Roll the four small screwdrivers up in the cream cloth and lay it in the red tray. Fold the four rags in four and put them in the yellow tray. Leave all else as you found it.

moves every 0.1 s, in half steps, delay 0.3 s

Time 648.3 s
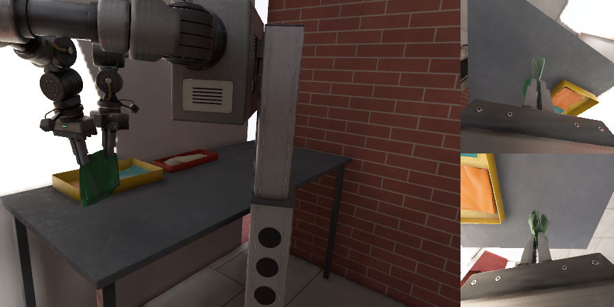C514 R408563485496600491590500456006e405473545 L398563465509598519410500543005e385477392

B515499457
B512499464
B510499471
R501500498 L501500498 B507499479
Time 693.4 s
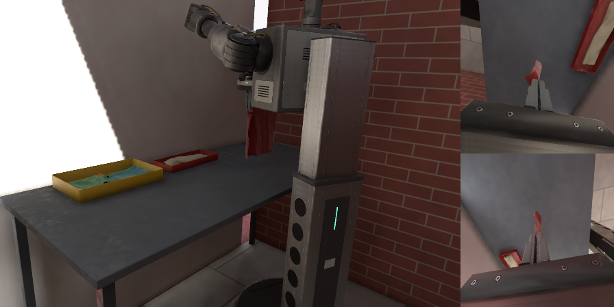C514 R559538662498600497577500437002e618449668 L521538615502600503422500563002e464447601

R499506489 L504504483
R500506497
hold
hold
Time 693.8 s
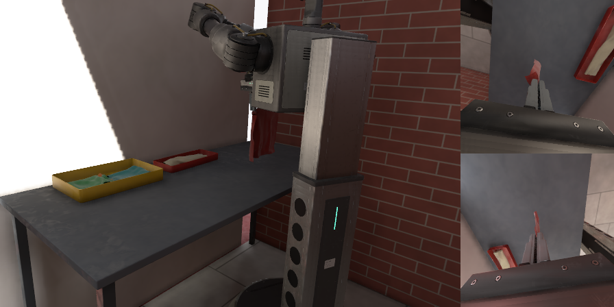C514 R559538652499600497582499443002e616449668 L525538604502600504418500558002e467446601

hold
hold
hold
hold
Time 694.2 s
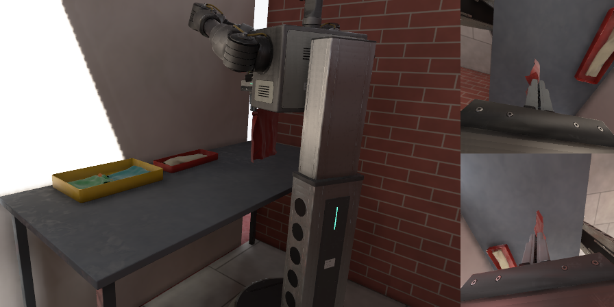C514 R559538652499600497582499443002e616449668 L525538603502600503418500558002e467446602

hold
hold
hold
hold
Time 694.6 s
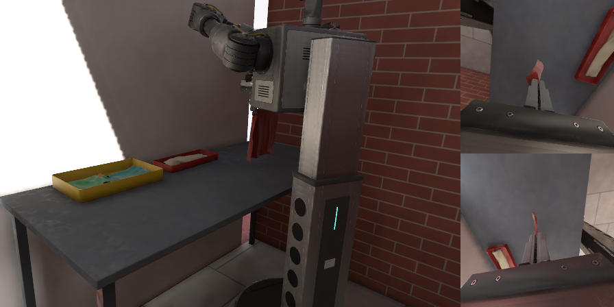C514 R559538652499600497582499443002e616449668 L525538603502600503418500558002e467446602

hold
hold
hold
hold
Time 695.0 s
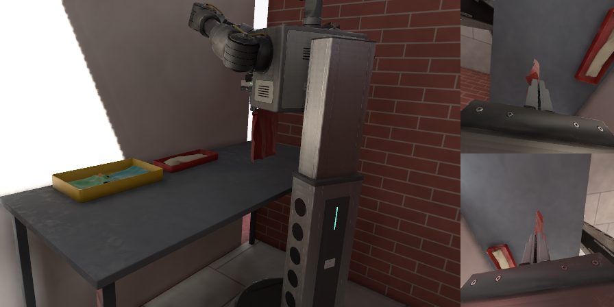C514 R559538652499600497582499443002e616449668 L525538603502600503418500558002e467446602

hold
hold
hold
hold
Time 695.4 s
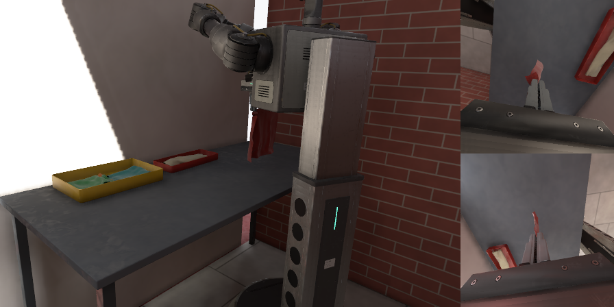C514 R559538652499600497582499443002e616449668 L525538603502600503418500558002e467446602

hold
hold
hold
hold
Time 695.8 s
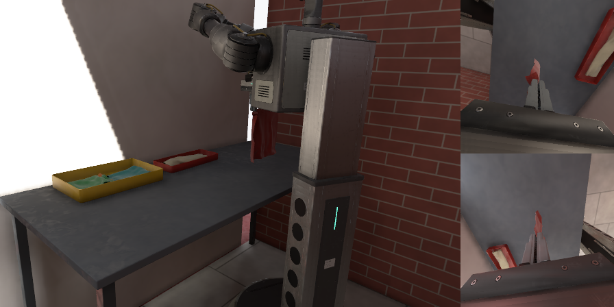C514 R559538652499600497582499443002e616449668 L525538603502600503418500558002e467446602

hold
hold
hold
hold
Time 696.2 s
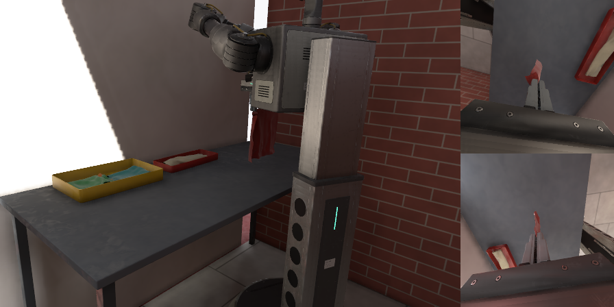C514 R559538652499600497582499443002e616449668 L525538603502600503418500558002e467446602

hold
hold
hold
hold
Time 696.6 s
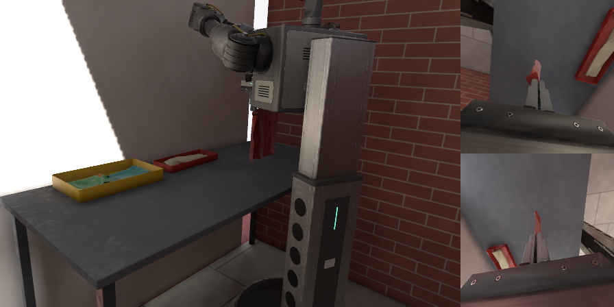C514 R559538652499600497582499443002e616449668 L525538603502600503418500558002e467446602

hold
hold
hold
hold
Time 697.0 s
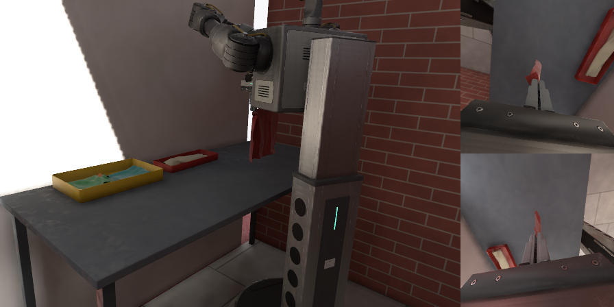C514 R559538652499600497582499443002e616449668 L525538603502600503418500558002e467446602

R495512503 L495510503
R489520506 L489520509499498502500
R482532511 L483532514
R474540515502500501500 L477538517
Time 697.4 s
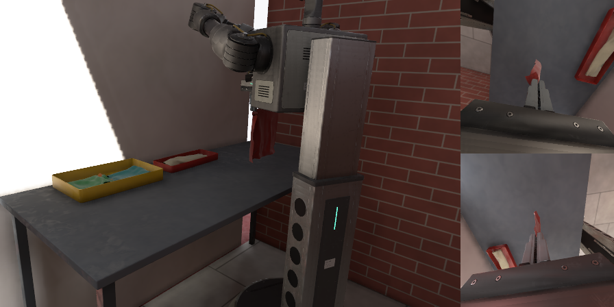C514 R559538652499600497582499443002e616449668 L525538603502600503418500558002e467446602

R470542516 L473540522
R467540519 L469538524e474528496
R466534521 L466534524e472522492
R465530522 L465530525
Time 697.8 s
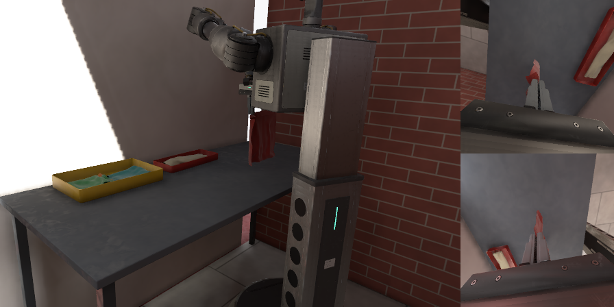C514 R555544654498600497582499443002e611454669 L522544606502600503418500557002e464453603

R463526524 L464526527
R462526526 L462526526
R462526526e463512494 L462526526
R463528524 L463528524
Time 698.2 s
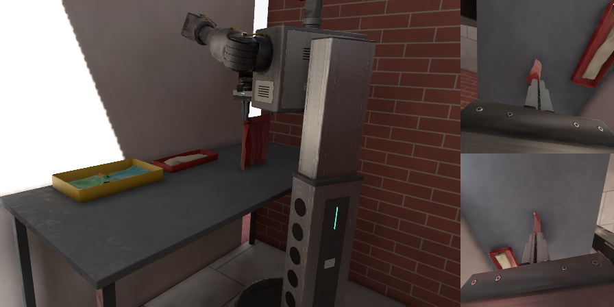C514 R549550658498600497582500443002e606458670 L516550610502600502418500557002e459457602

R465528522 L466528524
R468530522 L466532521
R468532522 L466532524
R468532522 L466532524
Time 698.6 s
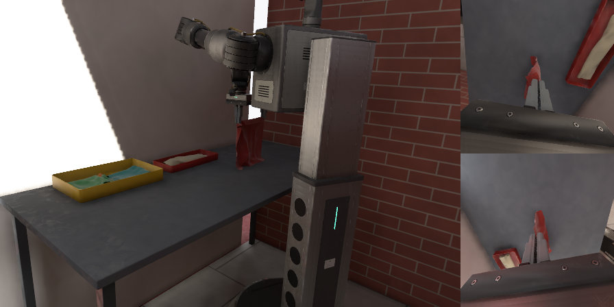C514 R542555663498600497582500443002e599461669 L508554615502600502418500557002e454461599

R468534522 L468532522
R468534522 L469534521
R469536521 L469536521
R469536521 L469536521
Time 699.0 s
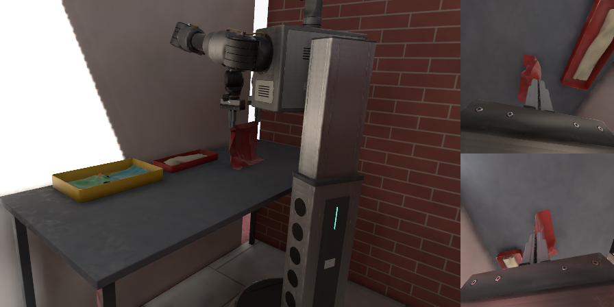C514 R534562668498600497582500443002e590468667 L501561621502600502418500557002e448468597

R470538519 L470538519
R473540519 L473540519
R474540518 L474542518e494522498
R476542516 L476542516e494520498
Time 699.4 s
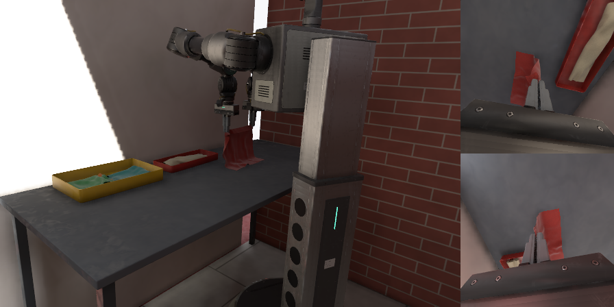C514 R528568672498600497582500443002e585472666 L495567624502600502418500557002e446472596

R476544516 L476542516
R476540516 L477540514
R482530511 L481530513
R488520508 L489520506
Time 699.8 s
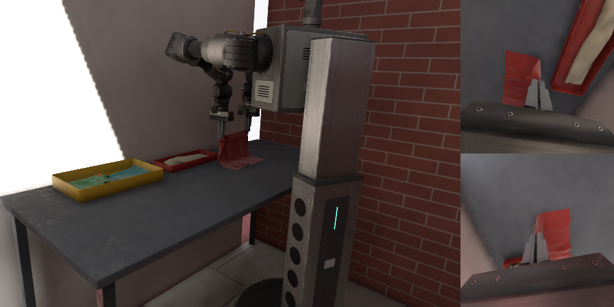C514 R523576676498600497582500443002e578479663 L490575628502600502418500557002e445477596

L497510503
R502504501 L500504500
hold
hold
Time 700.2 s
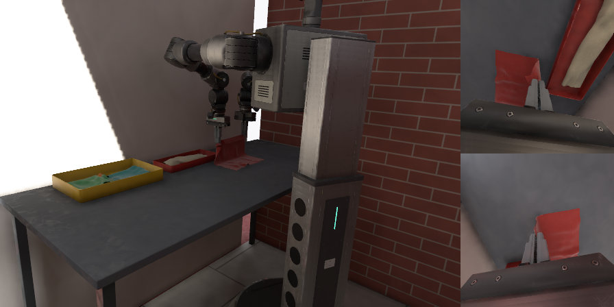C514 R519582679498600497582500443002e572485660 L486582631502600503418500557002e444482595

L500502500
hold
hold
hold
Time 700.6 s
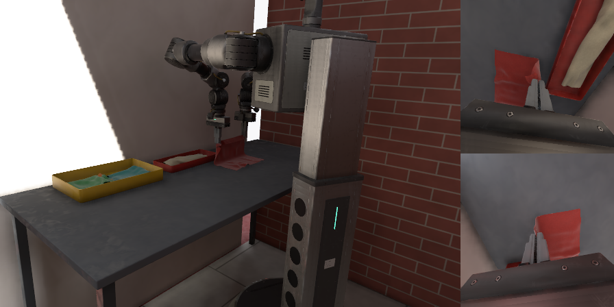C514 R519582679498600497582500443002e572485660 L486582631502600503418500557002e444482595

R505504497502498501500 L505504497
R511508491 L512508492
R517510486503500503500 L520512486500500503500
R523514483 L523514483502500504500
R527514481503500503500 L525514480502500504500
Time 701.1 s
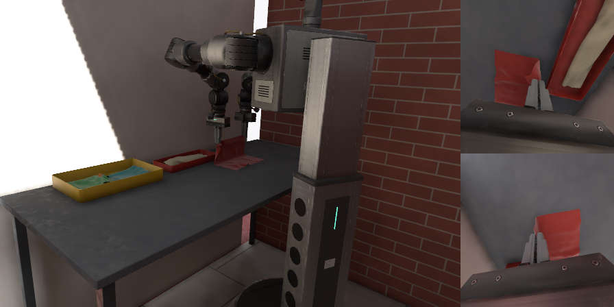C514 R520582678498600498582501443002e573485660 L486582631502600503418500557002e445482596

R527516478503500503500 L527514481502500504500
R525516480503500503500 L527516481502500504500
R525518480503500503500e525498514 L524518481
R524520481 L524520481500500503500
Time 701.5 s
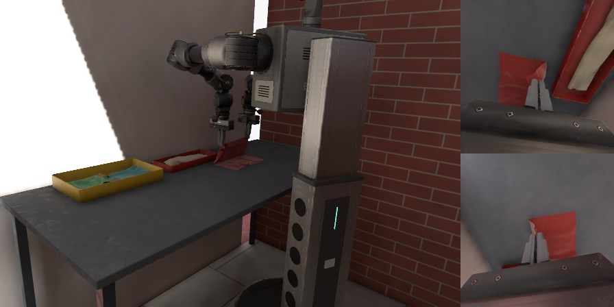C514 R524585675496600500582503443002e579485663 L491585627499600503418497557002e447484597

R524520484503500503500 L523522483500500503500
R523524486 L523524486502500504500e521510515
R523526486 L523524486
R522526484500500503500 L523524486503500503500
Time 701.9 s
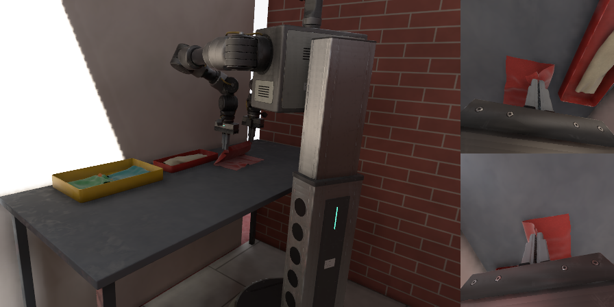C514 R529588671495600502582505443002e584485666 L496588623497600504418495557002e450487600

R522526484 L522526484
R520526486502498501500 L519528484
R520528486502498501500 L520530486
R517530486 L519530487
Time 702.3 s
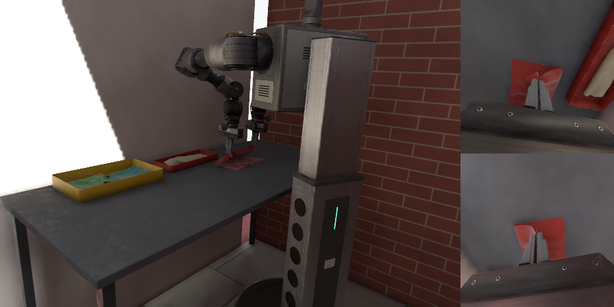C514 R534593668493600503582507443002e588488668 L501593620495600506418493557002e454491602

R518532489500500500500 L518530489
R516534490500500497500 L515532489
R512534492498500496500 L513534490498498499500
R504534495495500493500 L505534497495498493500
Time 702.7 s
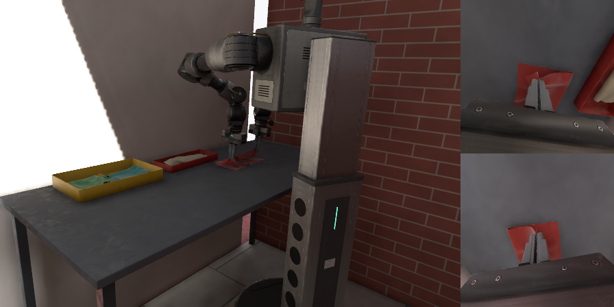C514 R538598665492600503582508443002e592492669 L504598617495600506418492557002e457496603

R498532499494500492500 L497534500494500489500
R495524503495500493500 L492526503495500490500
R496516502497500495500 L496516502497500495500
R499510502 L499508502
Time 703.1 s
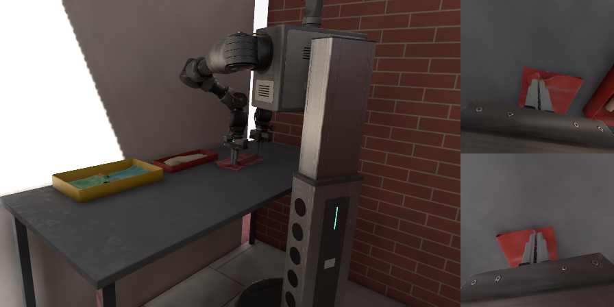C514 R540605664496600501582504443002e591497668 L506604616497600504418496557002e459502603

hold
hold
R500500500
hold
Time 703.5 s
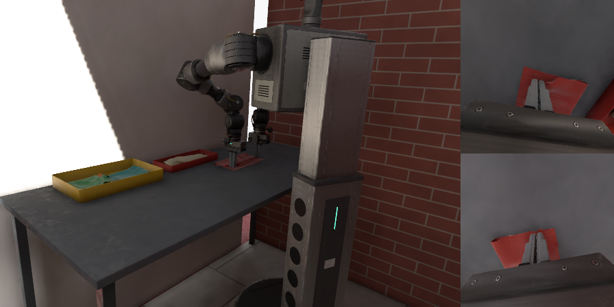C514 R539607664499600499582500443002e588499666 L505607617501600502418500557002e456504601

hold
hold
hold
L500502500
hold
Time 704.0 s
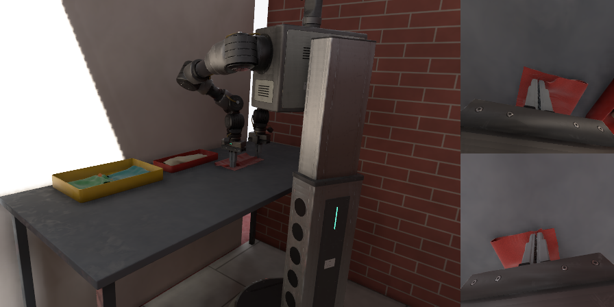C514 R539607664499600499582501443002e588499666 L506607617501600502418500557002e456504601

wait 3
R500504500498500499510 L500502500498500499510
R501504498498500499507 L501504498498500499507
R503504497
R507502495500500500509 L503504497500500500504
R507502495 L504502495
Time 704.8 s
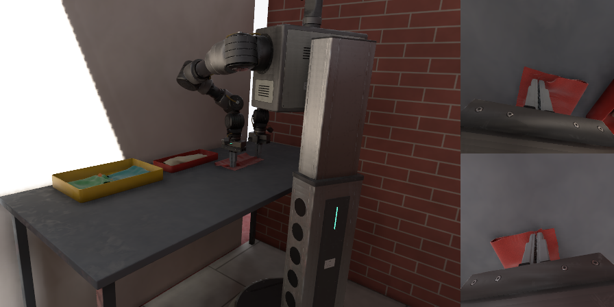C514 R539607664499600499582500443002e588499666 L506607617501600501418500557003e456504601

R507502495500500500514 L505502497500500500509
R505502497 L505502497
R505502497500500500505 L504500498500500500504
R505496497 L503496497
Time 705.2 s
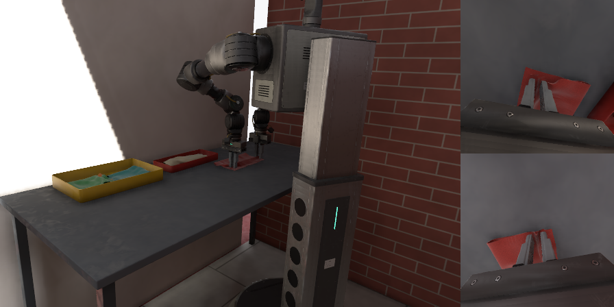C514 R540607664499600498582500443022e588500666 L506607616501600501418501557017e456505601

R504486498 L501488498500500500503e500482506
R500472500 L500474500
R496460499500502500505 L497460503500502500503
R494456498500508500500e500462506 L491456511501508498500
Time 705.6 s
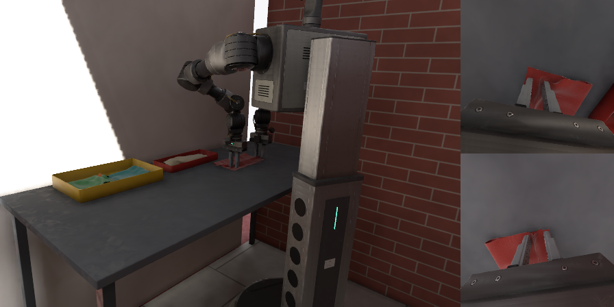C514 R541607663499600499582500443027e589499667 L507607616501600501418501557024e457504601

R494458495499514502500 L483460517501514498504
R494462489497518500500 L479462524501520498500
R496464486497522500506 L477464527501522498505
R497466485499524502500 L478466529501524498500
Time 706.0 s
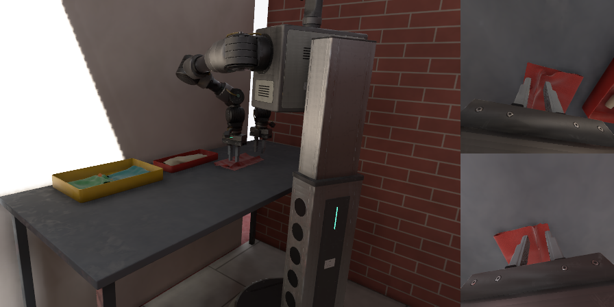C514 R540599663499600499580500440032e590494668 L506599617502600501420501560031e455498602

R496468486497524503500 L477468527503524497504
R495468485497524503500 L477468527503524497500
R495468485497524503506 L475466529503524497504
R495468485499524502500 L478468529501524498500
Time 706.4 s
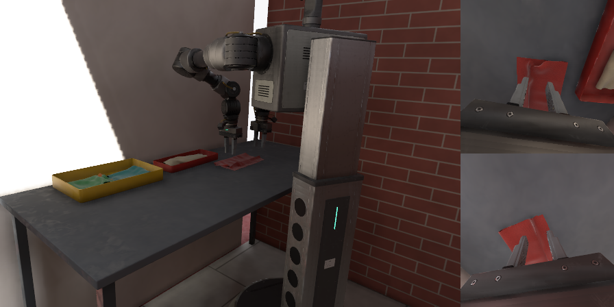C514 R539591660497600498570500428038e592489669 L501591622503600502430501572040e452491601

R496470486497524500500 L478470529501524498500
R496478489497518500500 L485478521501518498500
R498486493499512502500 L488486514503512500500e497476497
L496496505
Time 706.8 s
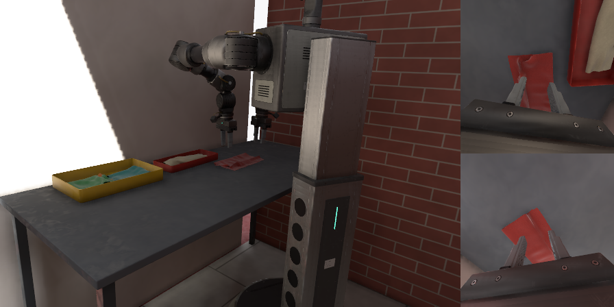C514 R538584657495600497557500418044e594487670 L497584628505600503443501582044e449484599

hold
hold
L500502500
hold
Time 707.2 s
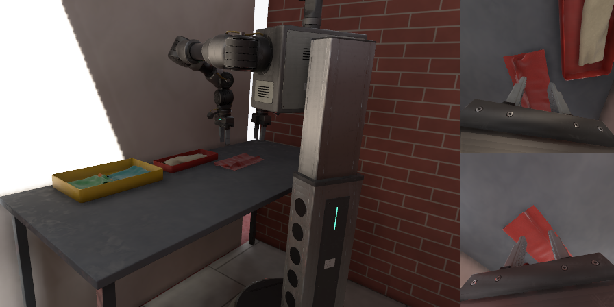C514 R538581656494600497550500413044e595485670 L495581630506600503450500587044e448480598

R498502496500504500503 L500504503498504499503
R495504490500510500500 L502506507498510499500
R493508483500520500506 L504508517500520497504
R491512477500528500500e488508495 L506510524503530497500
R488514474499534502503e488510495 L508512528503534497504
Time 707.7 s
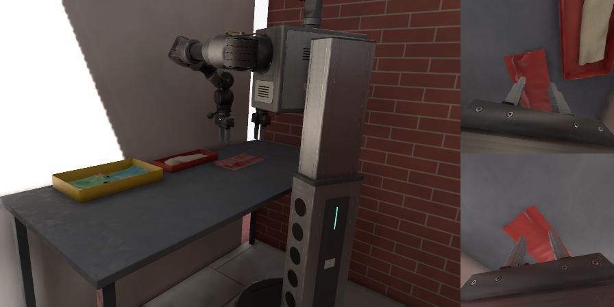C514 R538581655494600497549500413047e595485670 L495582631507600503451501587047e448480598

R487514473499538502500 L508514528500536497500
R488514474500538500504 L509512529500538497504
R487512473500538500500 L508512531501538496500
R485512474500536503503 L508514528501536496503
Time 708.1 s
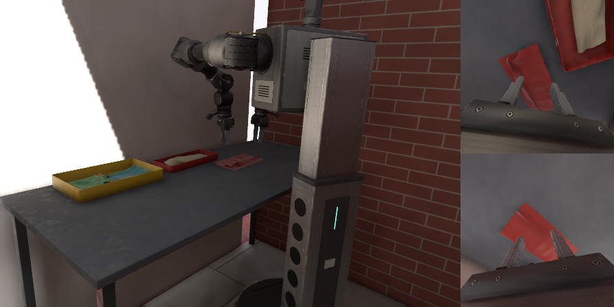C514 R535583651493600497530500405053e593487669 L496583635509600502470501595054e450481600

R487514473500536503500 L506514526501536496500
R488518474500536500503 L508516528501536496503
R487518475500536500500 L509518526501536496500
R484522478500538500503 L510524525500538497500
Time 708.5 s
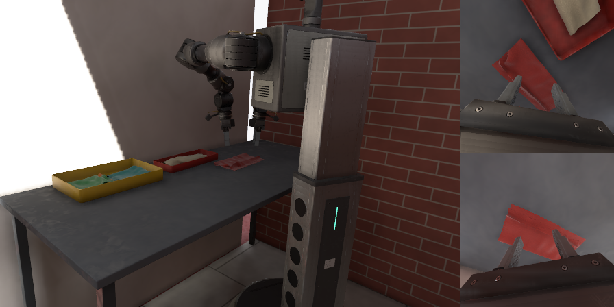C514 R533586646492600500504500400060e590491668 L498586641512599499496501600061e455482603

R483526480500538500500 L510526522500538497500
R482532482500536500500 L511532518500536497504
R481538486500536500500 L513536516501536496500
R479542487500536500503e474530481 L514540515500536494500e534540513
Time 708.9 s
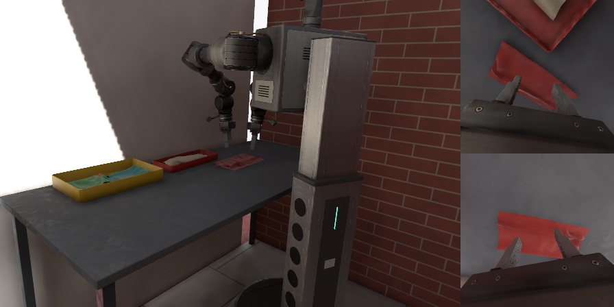C514 R529590640492600502475500403066e584498665 L500590647514599495525501597064e463485608

R479542490500536500500e476528479 L512542513498536496500e535546512
R482536490502532501500 L512538510500532497500e533540510
R487524494502522501500 L508526507500522497500e525524508
R493514496500512500500 L505514504500512500500
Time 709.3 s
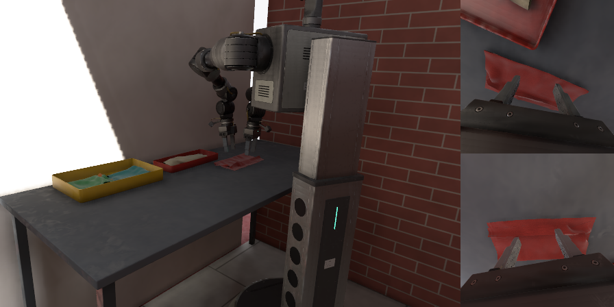C514 R526597638493600503454500411069e581503662 L502596650516598491546501589068e468490610

L503506500500504500500
hold
hold
hold
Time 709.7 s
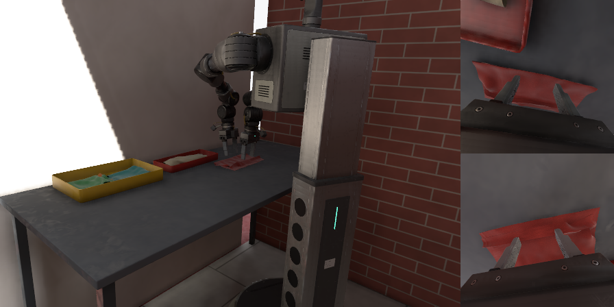C514 R523601637493600505442500419069e577507659 L504601651515598488558501581068e474496612

hold
hold
hold
L501502498
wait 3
R500510500 L500508500
R500518500 L500516500
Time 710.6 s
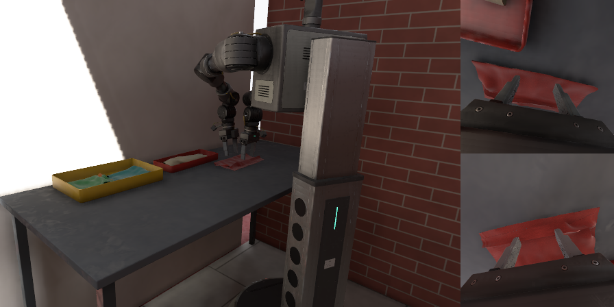C514 R523601637493600505442500419069e577507659 L504601651515598489558500581068e474496612

R499528502 L500526500498500499500
R497530503500500503500 L500530500e507534495
R497526503 L500528500500500497500
R499518502 L500520500
hold
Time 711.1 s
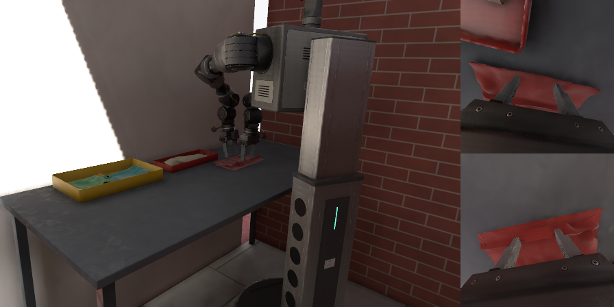C514 R523604637493600505442500419069e577509658 L504603651516598488558500581068e475498612

hold
hold
hold
hold
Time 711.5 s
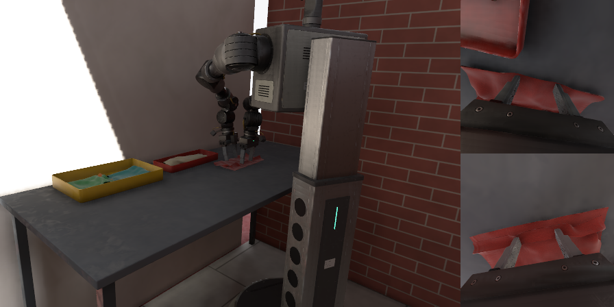C514 R522606637491600505442499419069e578511658 L504607651517598488558500581068e476503611

hold
hold
L500504500
L503508500
R504510501 L503510500
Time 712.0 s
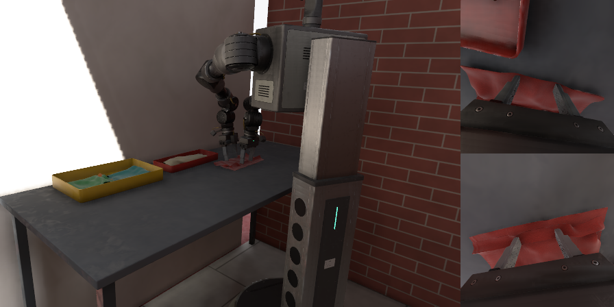C514 R522606637491599505442499419069e578511658 L504607651517598488558500581068e476503611

R504510501501500496493 L503510500500500500495
R504508501 L501510498
hold
hold
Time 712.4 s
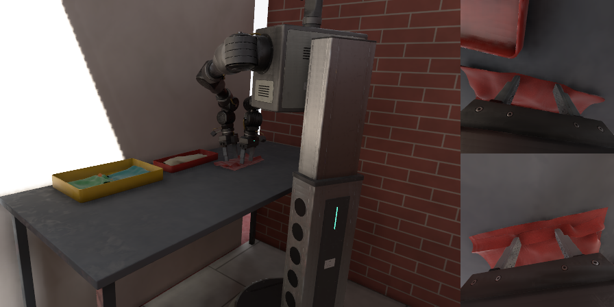C514 R522607637491599504442498419069e578511658 L504608651517598488558500581068e476503611

R499506502500500500494 L500510500498500499493
hold
R500506500 L500508500
R499508502
